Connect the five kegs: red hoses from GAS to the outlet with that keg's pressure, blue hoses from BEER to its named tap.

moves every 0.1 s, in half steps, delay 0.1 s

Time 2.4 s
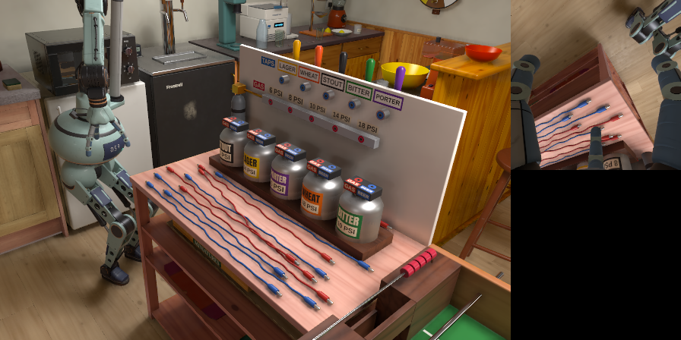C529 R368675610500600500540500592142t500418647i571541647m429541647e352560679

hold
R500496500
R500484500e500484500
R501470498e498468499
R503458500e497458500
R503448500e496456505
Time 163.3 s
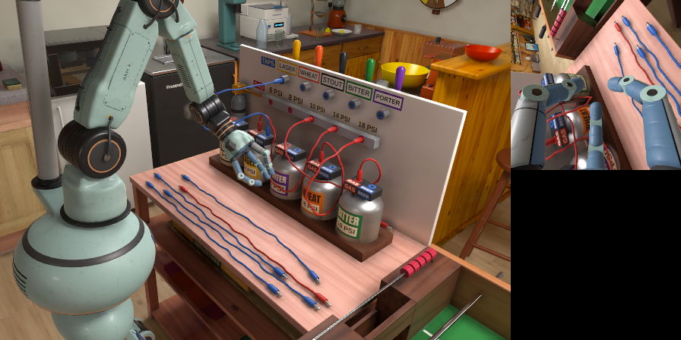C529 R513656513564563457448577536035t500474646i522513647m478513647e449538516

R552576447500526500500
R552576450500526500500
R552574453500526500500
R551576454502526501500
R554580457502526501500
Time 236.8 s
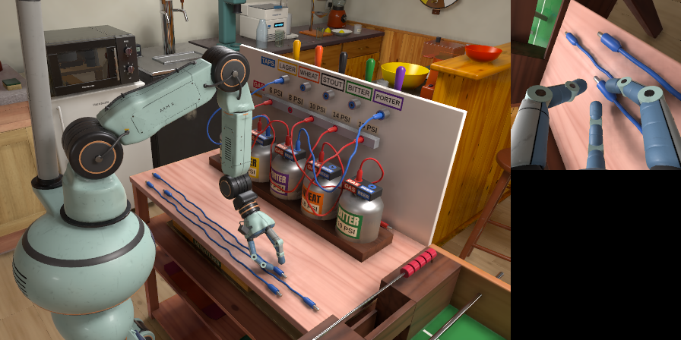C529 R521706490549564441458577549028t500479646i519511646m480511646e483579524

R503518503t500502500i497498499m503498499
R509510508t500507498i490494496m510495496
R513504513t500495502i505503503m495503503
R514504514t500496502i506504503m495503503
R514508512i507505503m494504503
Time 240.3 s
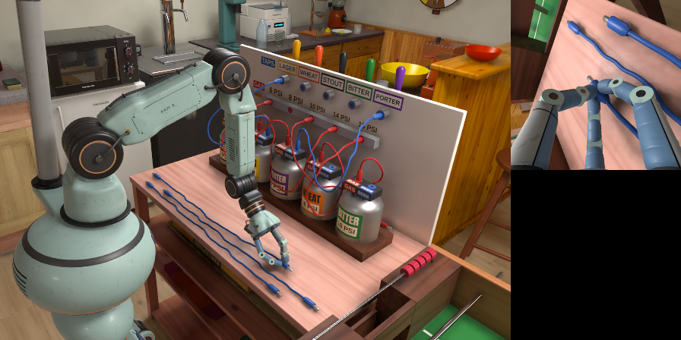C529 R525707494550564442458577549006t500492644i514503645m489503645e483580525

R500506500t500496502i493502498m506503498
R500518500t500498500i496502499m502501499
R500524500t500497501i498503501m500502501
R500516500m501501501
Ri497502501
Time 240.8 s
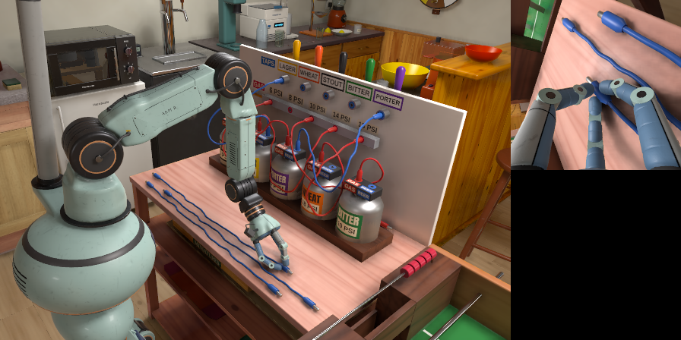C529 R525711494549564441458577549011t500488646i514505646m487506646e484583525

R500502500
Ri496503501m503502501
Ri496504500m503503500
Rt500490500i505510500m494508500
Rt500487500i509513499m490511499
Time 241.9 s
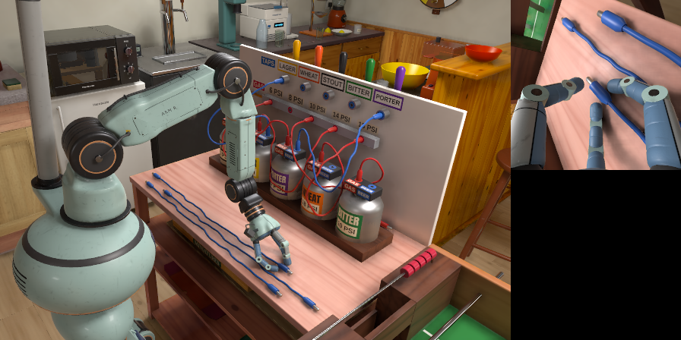C529 R525710494550564442458577549035t500474646i522513645m478513645e484583526

R500500500m495504502
R500496500i506506503
R497490500i505505503m496504502
R492482506
R488476511i500500501m502498500
R487476513i496496499m504496499
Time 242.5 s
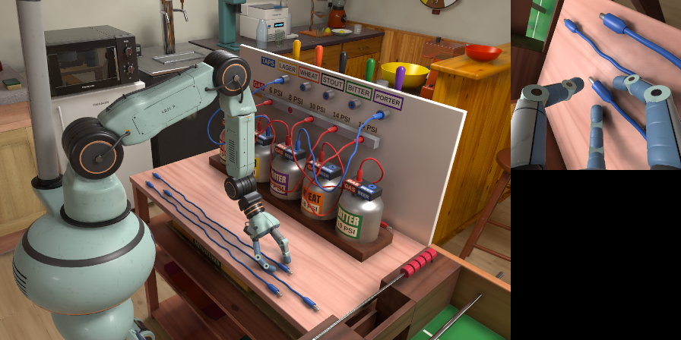C529 R524707495550564442458577549044t500474646i528518648m473517648e482579526

R491480511i495495498
R496488505
R499496502
Ri499499500
hold
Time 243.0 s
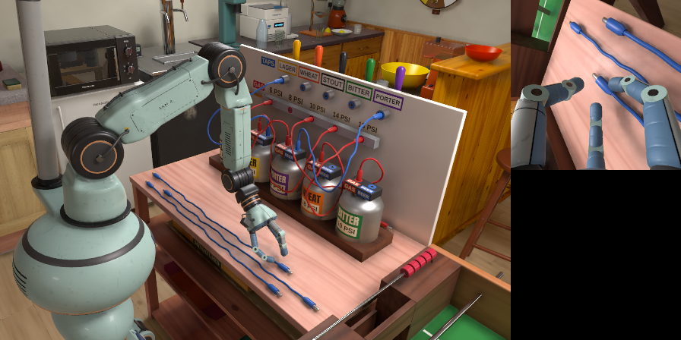C529 R522704496550564442458577549037t500474646i523514647m477513647e480577527

R504506495500496500500t500505500i496497500m504497500
R512520486500490500500i496497500
R513532482500488500500i496497500m504497500
R508530491500492500500t500503499i495497498m505497498
R501526498t500501500i499499500m501499500
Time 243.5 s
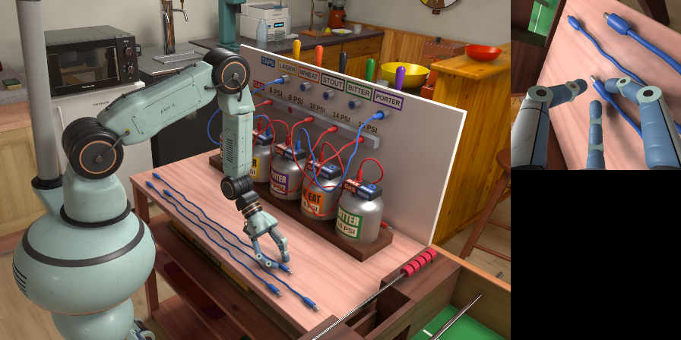C529 R524709494553564445455577546027t500479646i519511647m481510647e483580525

R500522500
R500518500m499501501
Ri501503501
Ri501505502m499506502
R503508497i502506502m498507502
Ri502507502
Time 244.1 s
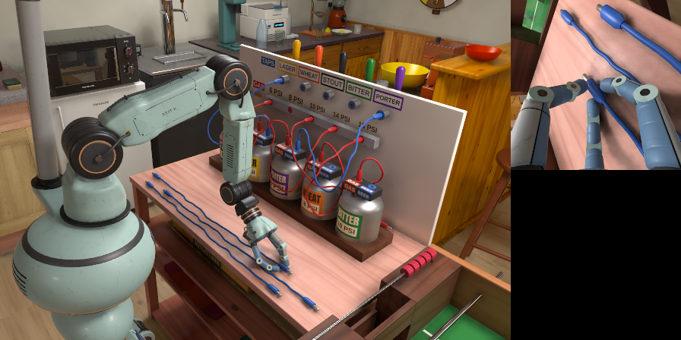C529 R524712494554564445455577546021t500480646i517505645m483505645e485584526

Rt500505500i497504502m503504502
Ri496503502m503503502
Rt500505500
Rt500501500i499504501m501504501
Rt500505497i493501497m507501497
Rt500510494i486497493m514497493
Rt500514493i482495490m518495490
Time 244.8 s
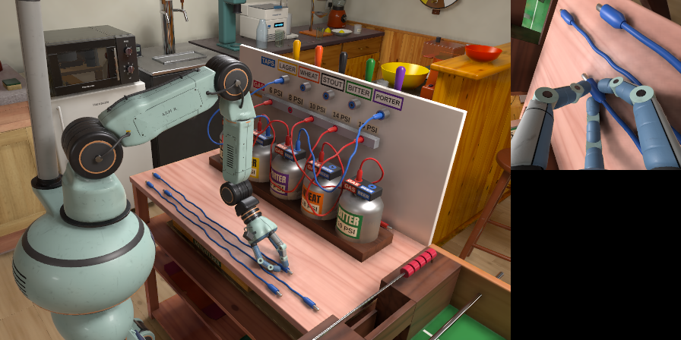C529 R524712494554564445455577546014t500484646i515503645m486503645e485585526

Rt500512494
hold
R500506500
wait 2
R500504500
R500498500
R498490499
R500478500
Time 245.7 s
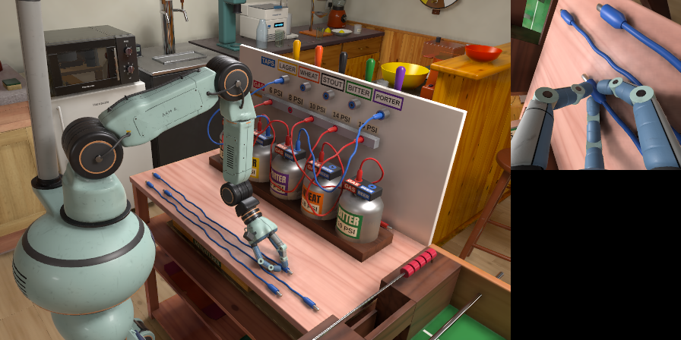C529 R524712494554564445455577546010t500487645i513503644m487503644e485584526

R500464500504502501500t500509495
R500446500510504503500m517494491
R500430503516508506500
R502414504524512509500
R503404505529514512500t500508496
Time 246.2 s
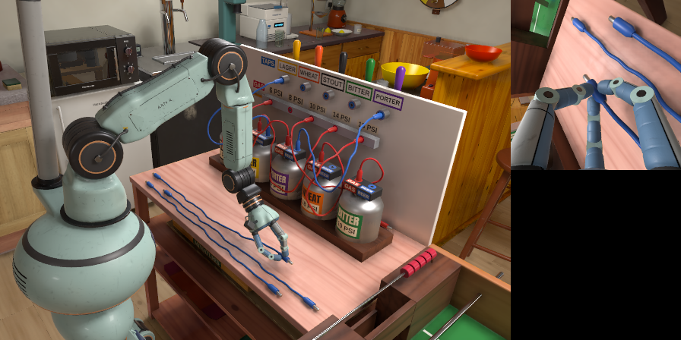C529 R524701494550569448455572553010t500488644i513504645m487504645e480571521

R504402508532514511500i483494490
R504404511531514513500
R505412512528514513500m517494490
R507420514528514510500
R504424514526512509500
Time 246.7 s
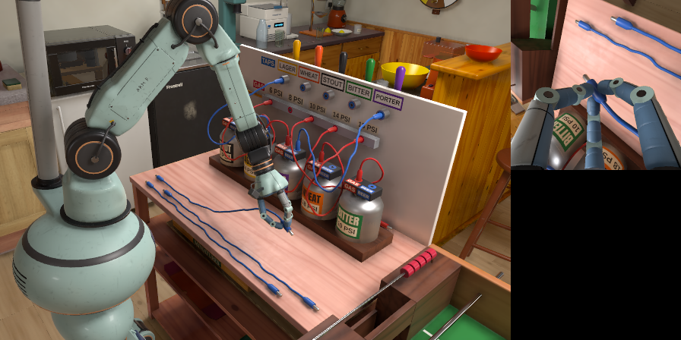C529 R525675498537586465457549576010t500488644i513504645m487504645e464544506

R504428514524510509500
R507428516524510509500
R511424522527512512500
R515420528529514512500i482495490
R521420538532514511500
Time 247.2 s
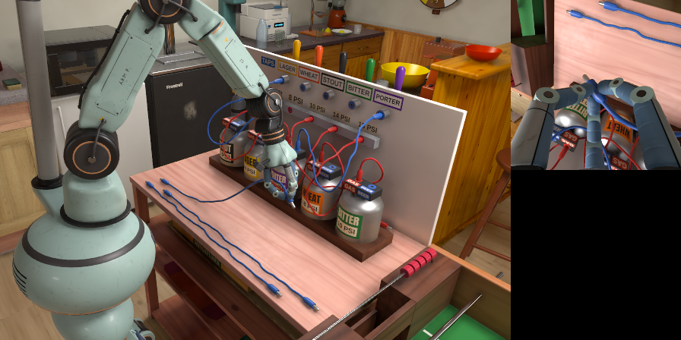C529 R527655503527595483463526589010t500488644i513504645m487504645e451533497

R527422546534514513500m518494490
R535430555534514513500
R544442563534514513500
R550456568532514511500
R555468569532514511500
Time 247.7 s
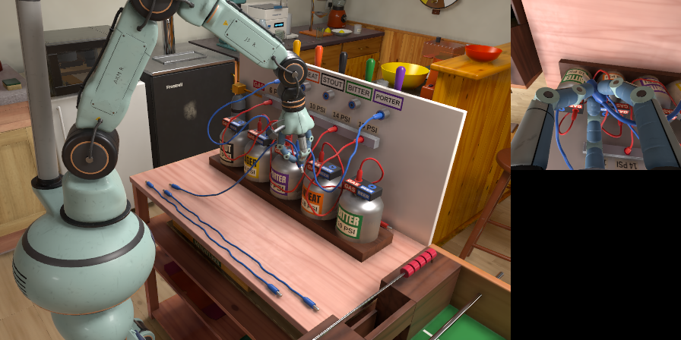C529 R535635517516598510474495597010t500488644i513504645m487504645e450532494

R558480571532514511500
R561492574532514511500
R559506573534514513500
R559522570534514513500
R557540566534516510500t500507497
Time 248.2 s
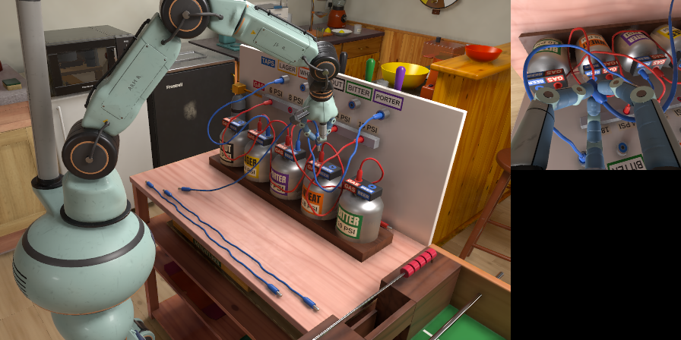C529 R550629538508593536489464593010t500488644i513504645m487504645e465542496

R552558556534516510500
R544570544531514510500
R533572530525512508500
R520564519517508504500
R509550510509504502500
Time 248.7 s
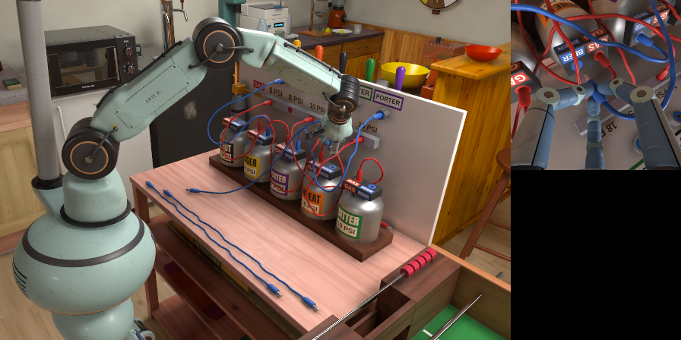C529 R563643552505580560505440580010t500488645i513504645m487504645e481558498

R506534505
R503516503502502501500t500511495i482494491m517494491
R500506500t500511494
hold
Ri481493490m517492491
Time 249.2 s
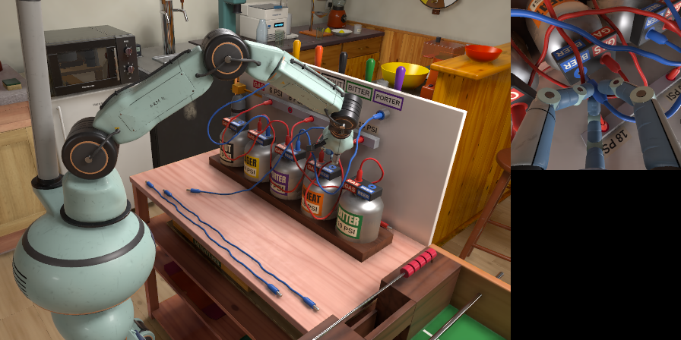C529 R565651554506577563507437577010t500489644i514504645m487505645e484563499

hold
hold
R500500513498500506500m518492490
R499500523495500509500t500510495
R500510518
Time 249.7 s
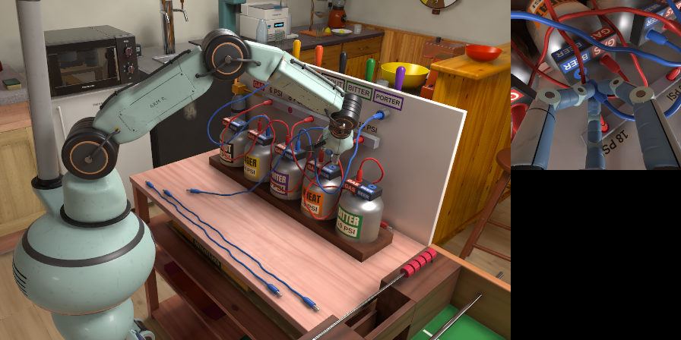C529 R564651555504578562509438578009t500489644i514504645m488504645e485565500

R501516508500500503500
R500514503
R501508498
R508504484
R516502469
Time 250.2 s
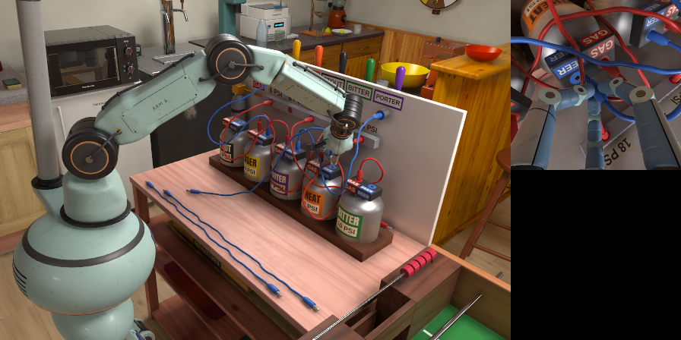C529 R565653557502579562510438578009t500490644i514504646m488505645e487567500

R520502460
R518500463
R507494485
R495488512
R487490525
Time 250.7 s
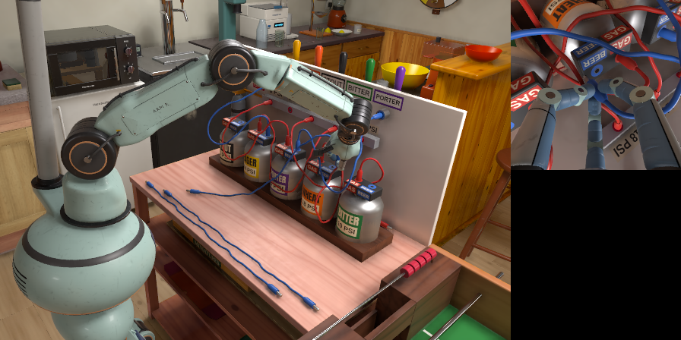C529 R568653550502579562510438578009t500490644i514504646m488505645e488568497

R487494525
R493496518
R497498513
hold
hold
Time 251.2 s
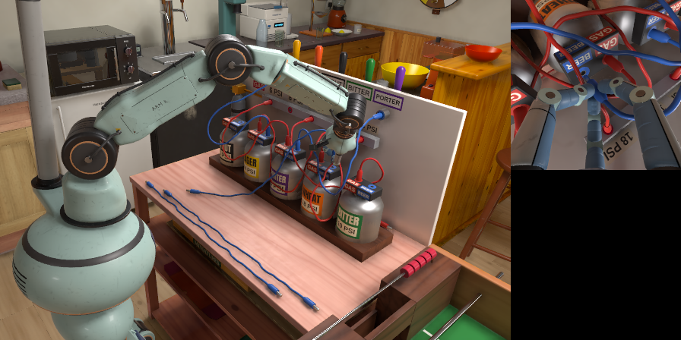C529 R566652554502579562510439578009t500490644i514504646m488504645e486566499

hold
Ri481494490m517494491
R500500503498500499500
R500504503
R500504503497500500500
R502506501
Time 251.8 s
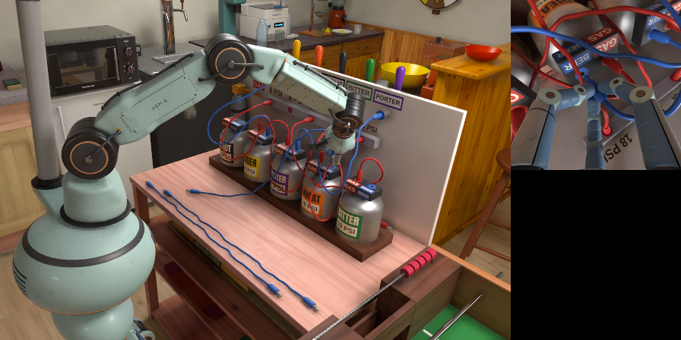C529 R566652555502580561510440579009t500490644i514504646m488504645e486566500

hold
hold
hold
R500502500
R501504498
R501504498
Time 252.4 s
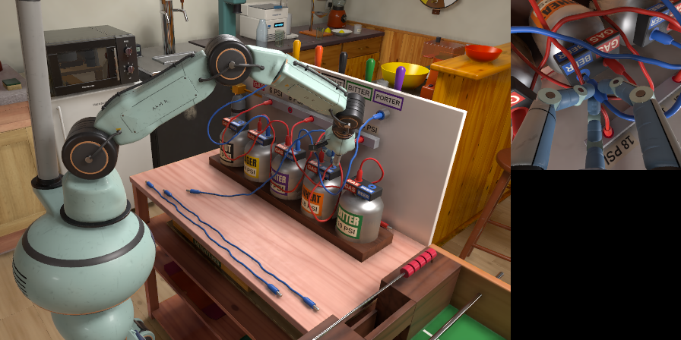C529 R566653555502580560510440579009t500490644i514504646m488504645e486566500

R500504500
R500508503
R502510501
R500514500
R500516500
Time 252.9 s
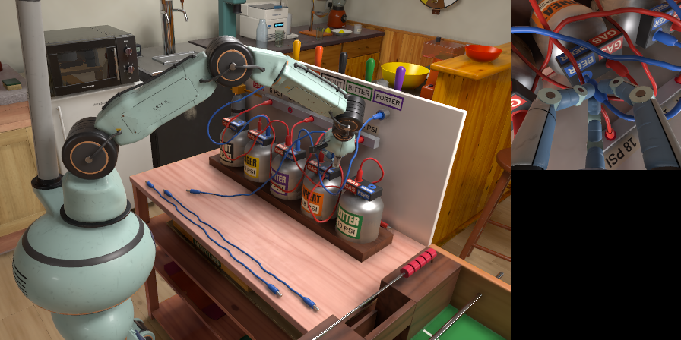C529 R566655554502580560510440579009t500490644i514504646m488505645e487567500

R500518500
R500520500t500508496i482494491m516493491
R499520502
Rm516492491
R499510502i483493491
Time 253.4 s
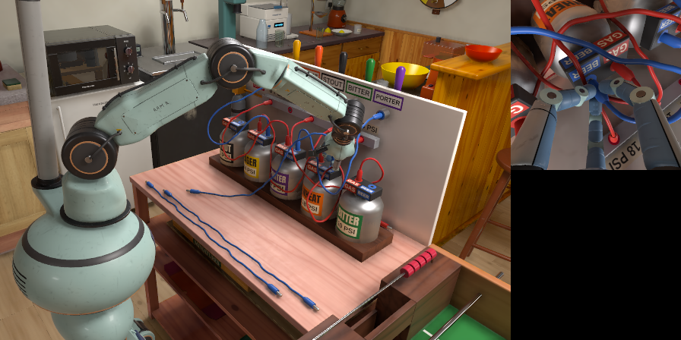C529 R566657554503579561510439579009t500492644i514505646m488507646e488568500

Rt500506497m515492492
Ri484494492
R500504500t500501499i489497495m510495495
R500500500t500493501i498502498m501500499
R502500501t500488502i504505500m495504500
Rt500488503i504506501m494505501
Rt500490503i504506501m493505502
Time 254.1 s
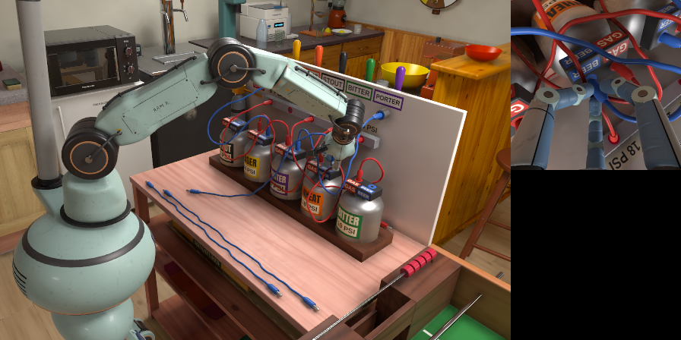C529 R566657554503580560510440579014t500487644i516506646m487507645e487568500

R499500502497500500500t500491503i503505501m492506503
R501496506487500500500t500491503i501501500m492507503
R499492510476500501500t500490503m491507504
R500490513470502498500i499499500m491508504
R501486514470502498500t500498500m491508503
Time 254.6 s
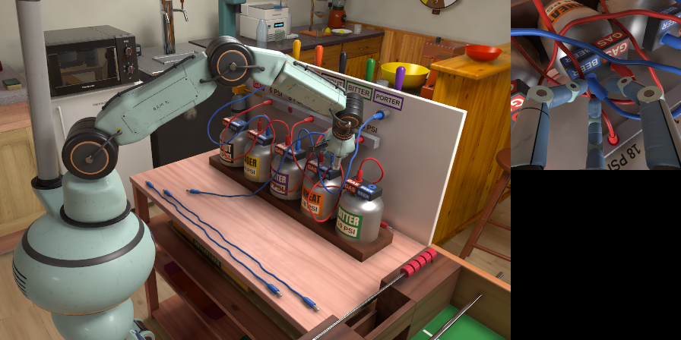C529 R566656554502585553510447584027t500477647i520512647m484508645e486567502

R503484513469502500500t500503499m492508503
R503486513472502500500t500505499
R502492510483502499500m493508503
R502496504
Rm493509503
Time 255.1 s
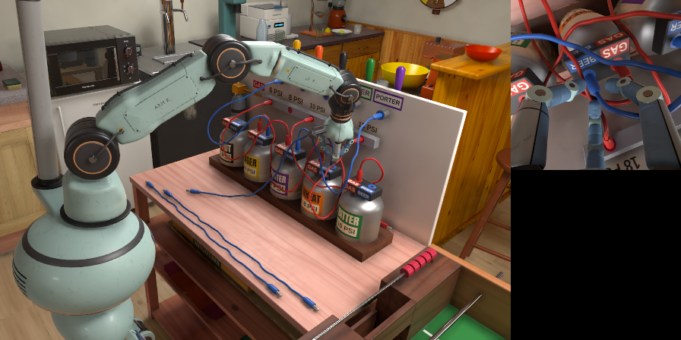C529 R566653557504595531512469594028t500478647i519511647m481510646e485568509

hold
Rt500505500i495497500m502502502
Rm504499500
R502498504t500506500i495497500m505498500
Rt500505500i495497500m505498500
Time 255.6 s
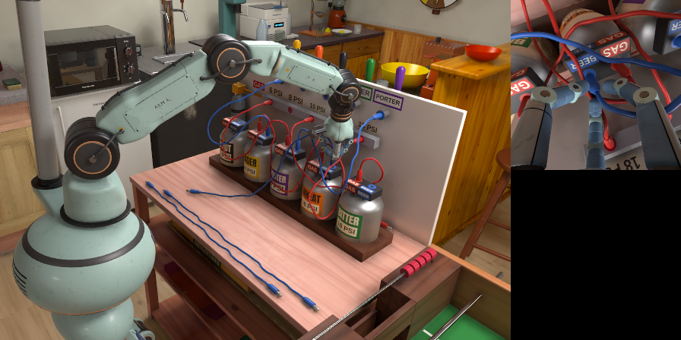C529 R566653557504595531512469594017t500483647i515509647m486507646e485568509

Rt500505500i495497500m504499501
R499502502t500501500i495497500m504500501
Ri494497499m505500500
R500504500i499499499m505499500
R500506500i499499499m506499500
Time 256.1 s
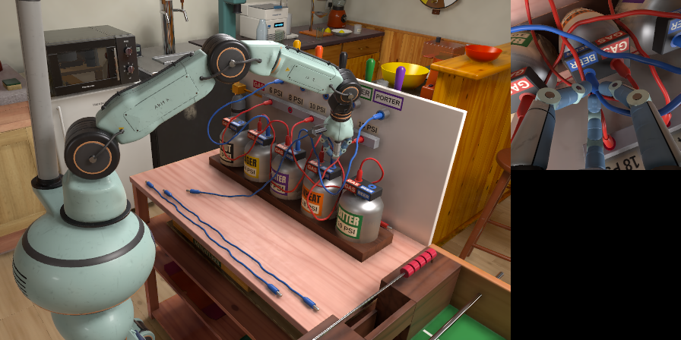C529 R566652557504595531512469594009t500485647i511507648m490503647e484568509

R501512498
R498516499t500502499i496498498m503500499
R498522499t500507497i489494495m508496495
R498528499
R501530498
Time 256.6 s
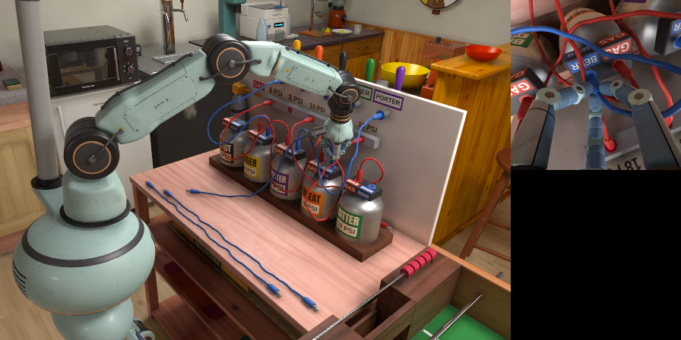C529 R566654556505595531512468594007t500488646i511508647m492504647e485568509

R500534497
R500538497
R500534500
hold
hold
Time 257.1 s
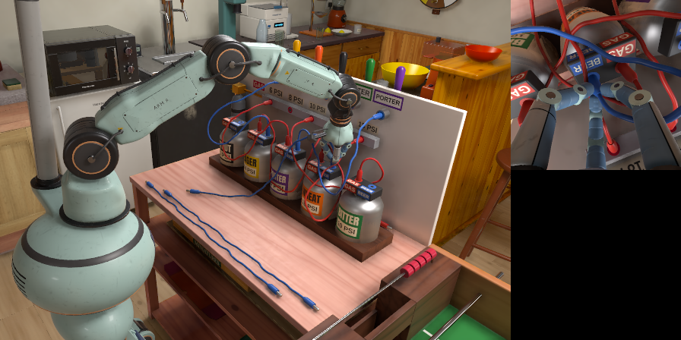C529 R566655556505595532511468594007t500489646i510509647m491505647e485569509

R500514500i492492496m509495496
R501498498t500499499i496495497m504498497
R501496498t500492501i505500499m494503499
R500496497t500487501i511504499m487508500
R496488492t500488501i512504499m486509500
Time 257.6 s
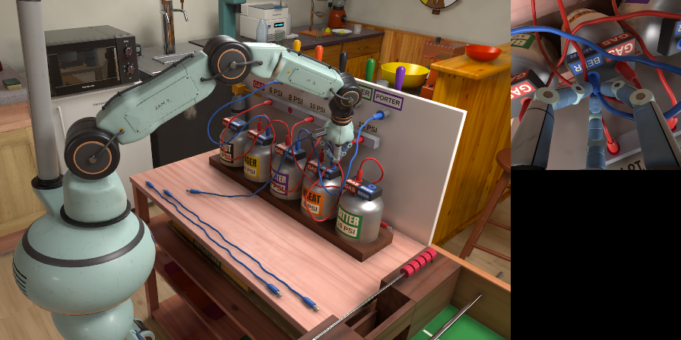C529 R566655555504595531512469594012t500484646i513509647m490505645e485569508

R492478485i509504500m485509501
R481466479499502502500i504502500m487509501
R466458475496506505500m490507501
R441454474492512509500m497502501
R418454476490518512500m503498500
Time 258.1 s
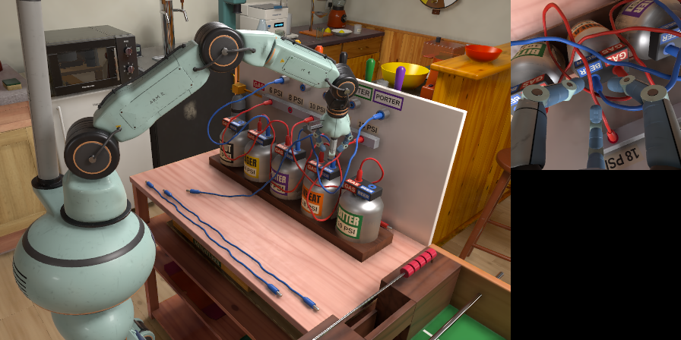C529 R558645550502596528517472594039t500475646i523513646m473516646e478557506

R405460483487520515500m505497500
R401468491487522518500
R400472495486524520500
R398476498486524520500
R398480501486524520500
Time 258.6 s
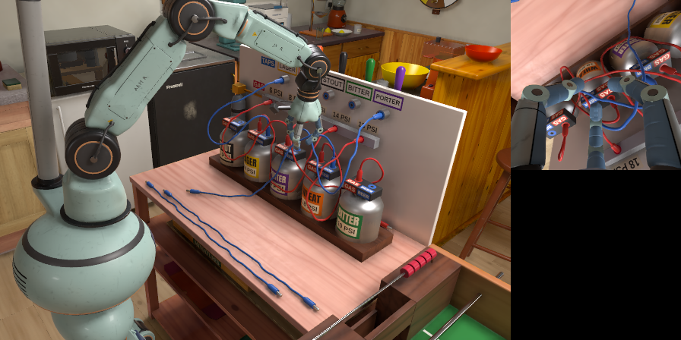C529 R534637546494598519538485591036t500475646i523513646m478513646e464543504

R399482502486524520500
R398486504486524520500
R397488505486522520500
R396492507488522521500
R396498510488524521500
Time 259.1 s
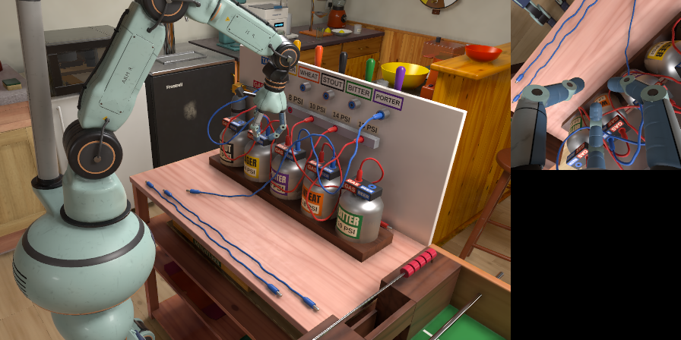C529 R506633547480598509558504581035t500475646i523513646m478513646e450534504

R396504512486524520500
R399510515486524520500
R401518519487524518500
R404528522487524518500
R409538525489524519500
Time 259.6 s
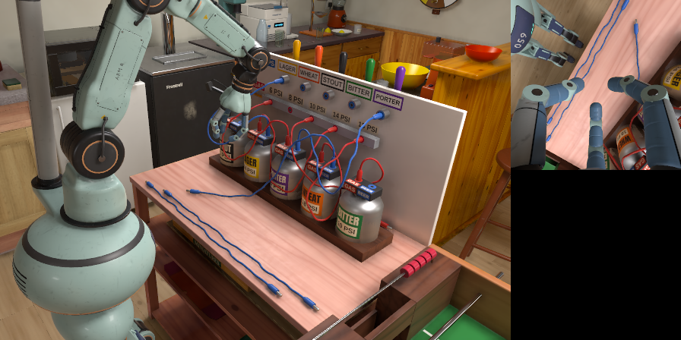C529 R478635550466594504573524564035t500475646i523513646m478513646e440530504

R416550529488524521500
R425562534486524520500
R435570537487524518500
R445578538490524518500
R457584539490524518500
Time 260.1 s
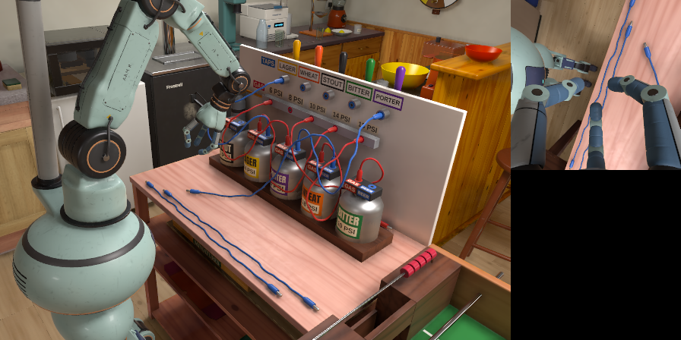C529 R455653560449586502579546540035t500475646i523513646m478513646e445536515

R468588541487524518500
R474590544487524518500
R479592547490524518500
R486590548490524515500
R495588550489524517500
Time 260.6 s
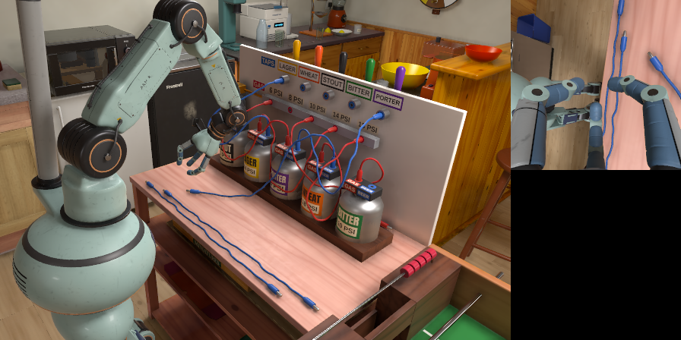C529 R447678572436577505576563516035t500475646i523513646m478513646e457555534

R502588557489524517500
R514586561489524517500
R524578562490524515500
R531564554491520514500
R533548545494516511500
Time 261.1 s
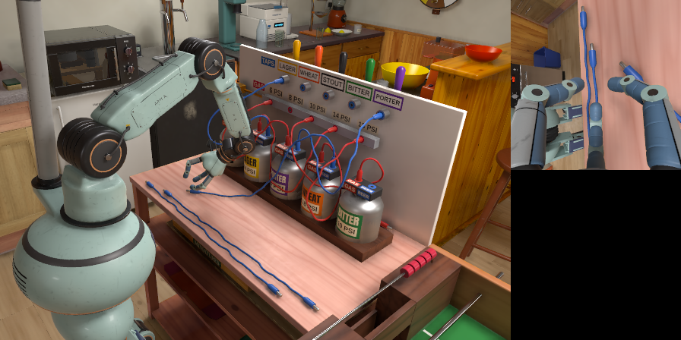C529 R450699588426567511566574493035t500475646i523513646m478513646e467582546

R527534533498512506500
R520520522500506503500
R511510512
R505504504500502500500
hold
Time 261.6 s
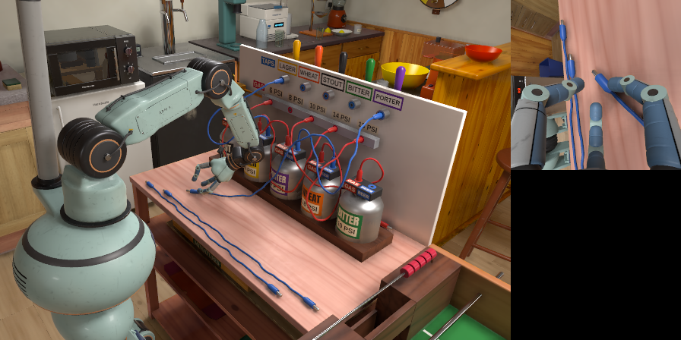C529 R455704593425564514563577488035t500475646i523513646m478513646e470592547

hold
R483512502t500505500i496498500m503498500
R469524506
R476528506m503498500
R492526501500502500500t500502499i497498499m503498499
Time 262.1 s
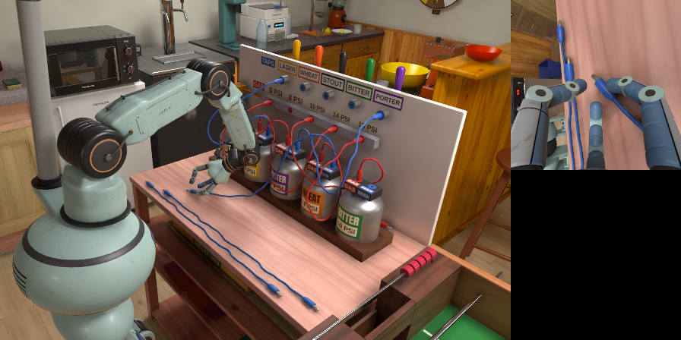C529 R451708594425564514563577488029t500479646i520511646m480512646e469593549

R501524498t500509496i489494495m511494495
R503520500t500503499i497498499m503498499
R500512500t500507498i492496497m508496497
Rt500509496i488495494m512495494
Rt500495503i504506504m496506504
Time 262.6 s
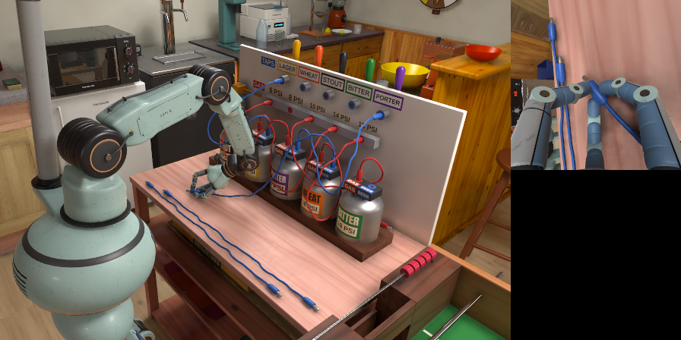C529 R451712594425564515563576487014t500486644i514505643m486505643e469597549

Rt500492503i506508504m495508504
Rt500496502i502506503m497506503
R497506500t500506497i494500498m506500498
R497508500t500514494i487496494m513496494
R497508500t500513494i484494492m515495492
